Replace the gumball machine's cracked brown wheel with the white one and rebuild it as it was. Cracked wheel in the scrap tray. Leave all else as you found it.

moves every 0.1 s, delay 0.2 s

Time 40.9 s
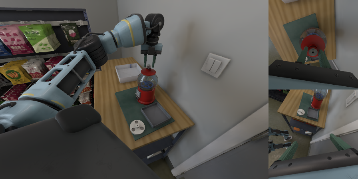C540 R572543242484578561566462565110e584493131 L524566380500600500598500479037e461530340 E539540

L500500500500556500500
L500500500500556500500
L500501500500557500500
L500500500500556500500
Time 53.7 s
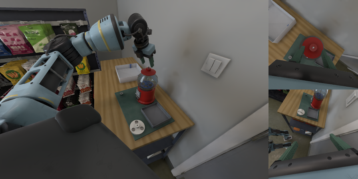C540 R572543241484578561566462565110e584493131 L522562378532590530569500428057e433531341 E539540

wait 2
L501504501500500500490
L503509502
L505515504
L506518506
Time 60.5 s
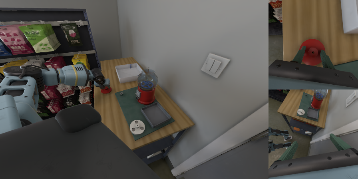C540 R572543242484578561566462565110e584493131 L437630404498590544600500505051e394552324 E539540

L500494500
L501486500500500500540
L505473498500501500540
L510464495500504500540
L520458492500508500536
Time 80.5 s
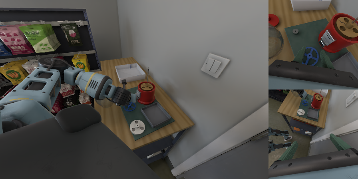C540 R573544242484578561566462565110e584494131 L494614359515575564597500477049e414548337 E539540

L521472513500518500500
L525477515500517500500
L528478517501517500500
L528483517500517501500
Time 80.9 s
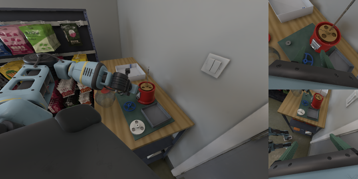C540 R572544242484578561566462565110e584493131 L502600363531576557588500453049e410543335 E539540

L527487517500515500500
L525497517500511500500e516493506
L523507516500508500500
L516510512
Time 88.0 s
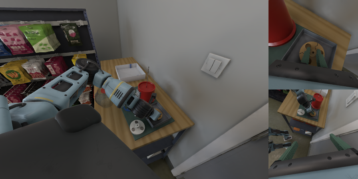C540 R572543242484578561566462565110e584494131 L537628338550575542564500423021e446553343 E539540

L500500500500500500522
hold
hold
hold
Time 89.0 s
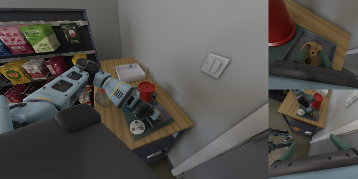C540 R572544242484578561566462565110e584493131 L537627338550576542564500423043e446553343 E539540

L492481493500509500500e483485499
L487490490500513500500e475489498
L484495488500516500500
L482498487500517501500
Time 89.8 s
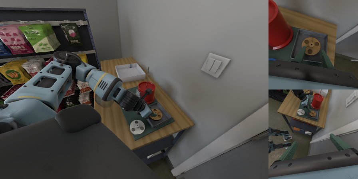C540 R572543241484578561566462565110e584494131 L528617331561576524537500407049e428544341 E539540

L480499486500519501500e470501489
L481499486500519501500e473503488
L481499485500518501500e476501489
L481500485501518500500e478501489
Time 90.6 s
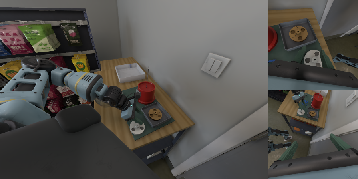C540 R572543242484578561566462565110e584494131 L512616318565575490485500401049e404548332 E539540

L495510496500506500500
L498512498
hold
L500503500
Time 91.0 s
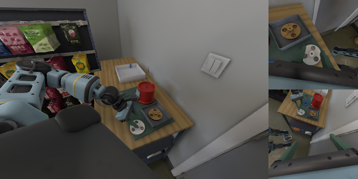C540 R572543241484578561566462565110e584494131 L507618315562575480470500405049e401549330 E539540

hold
hold
hold
L501504500500500500490
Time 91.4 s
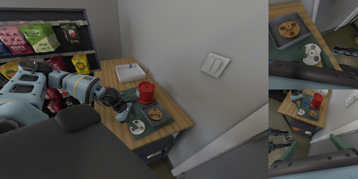C540 R572543241484578561566462565110e584494131 L507620315562575480470500405049e402549330 E539540

L502508499
L502513499
L501515500
L501513501
L500510500
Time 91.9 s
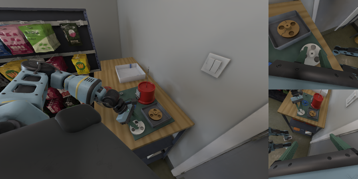C540 R572543241484578561566462565110e584494131 L507624314562575480469500405039e403550331 E539540

L500505500
hold
hold
L500500500500500500461
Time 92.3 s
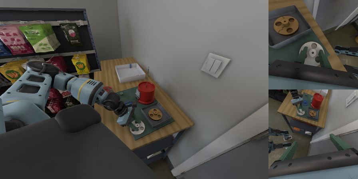C540 R572543241484578561566462565110e584494131 L507628314562576480469499405039e405551332 E539540

hold
hold
hold
hold
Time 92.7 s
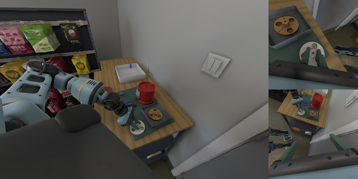C540 R572543241484578561566462565110e584494131 L507628315562576480469500405022e405551332 E539540

hold
L500495500
L500487500
L501475503500498500500
L502465508500496500500
L504458518500491500500
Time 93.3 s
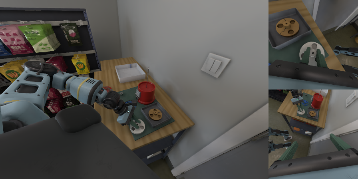C540 R572543241484578561566462565110e584494131 L508624315562576480470499405022e404551332 E539540

L507456526500487500500e494487496
L510456532500484500500
L511456535500482500500
L511457536500481500500
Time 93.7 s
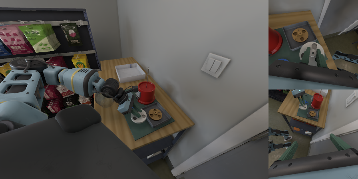C540 R572543241484578561566462565110e584494131 L510606324565576489484499401022e400547329 E539540

L510458536501482499500
L510457536501482499500
L510457537500482500500e513482506
L510457536500482500500e516479505
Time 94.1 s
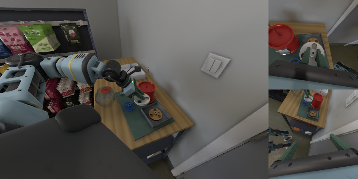C540 R572543241484578561566462565110e584494131 L515588339565575507511500401022e402542330 E539540

L510457535501482499500e517478505
L509459535500481500500
L508458535500481500500
L510461538501482499500
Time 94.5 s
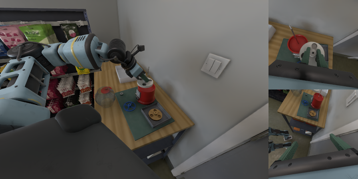C540 R572544241484578561566462565110e584493131 L519570355561576524538500407022e408533333 E539540

L511470541500482499500
L511484540500484500500
L510496536501487500500
L506506524501492500500e514496503
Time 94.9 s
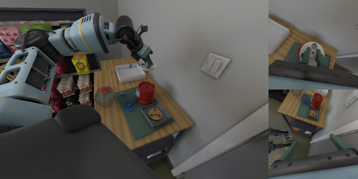C540 R572543241485578561566462565110e584494131 L523555372552576539561499421022e419526335 E539540

L503508512500496500500
L500505504
L500502500
hold
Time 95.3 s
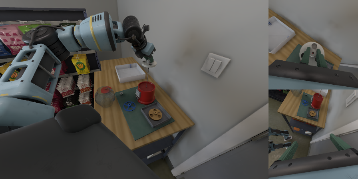C540 R572543241484578561566462565110e584494131 L525557381547576545569500428022e425523337 E539540

hold
hold
L500505501
L501509501
L501511501
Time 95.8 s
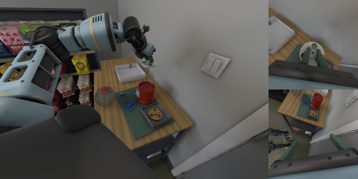C540 R572543241484578561566462565110e584494131 L525557381547576545569500428022e425523337 E539540

L500510501
L500514500
L500522500
L500531500
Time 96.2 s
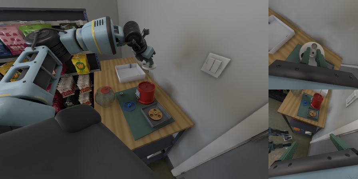C540 R572543241484578561566462565110e584494131 L526561381547576545569500428022e425525337 E539540

L500539500e498513503
L500543500500500499500e499513503
L500543500e499513502
L500545500
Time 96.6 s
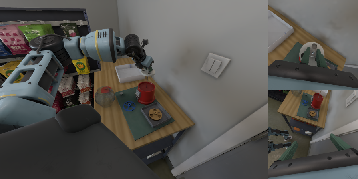C540 R572543241484578561566462565110e584494131 L526574381547576545569500428022e425530338 E539540

L500543500
L500537499
L500527499
L500518500
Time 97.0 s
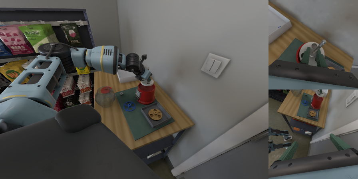C540 R572543242484578561566462565110e584494131 L525593381548576545569500428022e426537340 E539540

L500511500
L500505500
hold
L500501500
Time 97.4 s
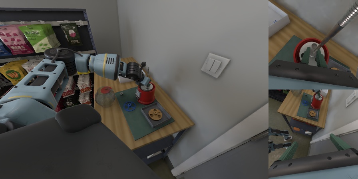C540 R572543242484578561566462565110e584494131 L525602380548576545569499428022e426541341 E539540

hold
L500501500500500500522
hold
hold
hold
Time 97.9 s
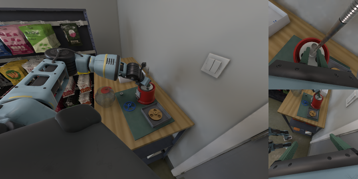C540 R572543242484578561566462565110e584494131 L525603380547576545569500428032e427541341 E539540

hold
hold
L498496498e498494499
L494491495
L488484489500499500500
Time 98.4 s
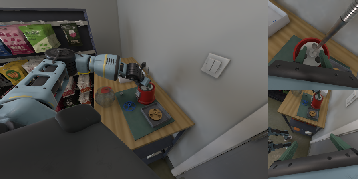C540 R572543242484578561566462565110e584493131 L525603380548576545569500428044e427541341 E539540

L483481484500497500506
L478485480500494500500
L474495478500490500500
L473505478500485500500
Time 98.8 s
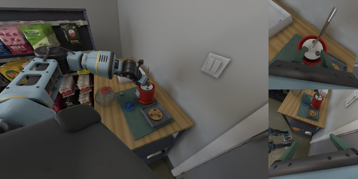C540 R572543241484578561566462565110e584494131 L519596375546575547571500430050e421538339 E539540

L474513478500483500500e490504497
L474516478500482499500e494504498
L474516479500482499500
L474519480500482500500
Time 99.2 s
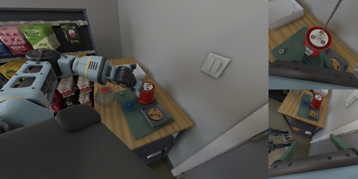C540 R572543242484578561566462565110e584494131 L508599365535575556585500447050e414540336 E539540

L476521484500483500500
L480525492499483500500
L484529499499484500500
L488531503500486500500e514509506
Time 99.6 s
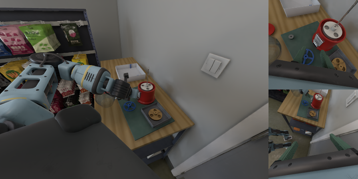C540 R572543242484578561566462565110e584494131 L497607357520575563596500470050e414544337 E539540

L492529503500490500500
L496522502500495500500
L499514501
L500507500
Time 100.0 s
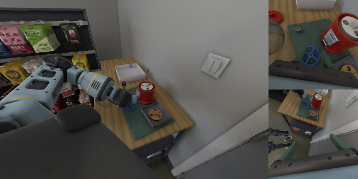C540 R572543242484578561566462565110e584493131 L492619358508575565599500488050e419548339 E539540

hold
hold
hold
L500505500500500500490
L500511499
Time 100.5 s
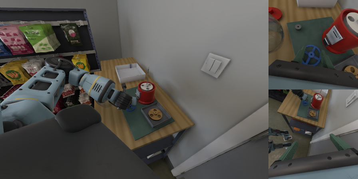C540 R572543242484578561566462565110e584493131 L492622358508575565599500489050e420550339 E539540

L500516499
L500519499
L500516499e506504502
L500511499
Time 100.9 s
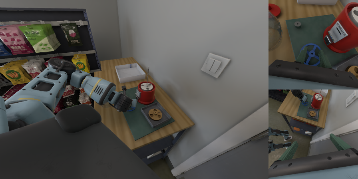C540 R572543242484578561566462565110e584494131 L492627358508575565599500489040e421552339 E539540

L500505500
hold
hold
L500500500500500500460
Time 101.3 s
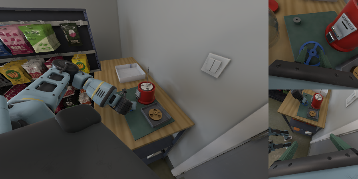C540 R572543241484578561566462565110e584494131 L492631357508575565599500488040e423553340 E539540

hold
hold
hold
hold
hold
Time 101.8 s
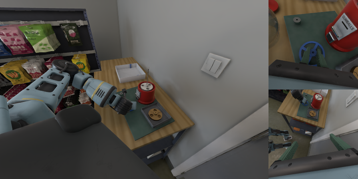C540 R572543241484578561566462565110e584494131 L492631357508575565599500488021e423553340 E539540

L500494500
L500487500
L500474500
L500463500500502500500
L501453499500505500500e483479494
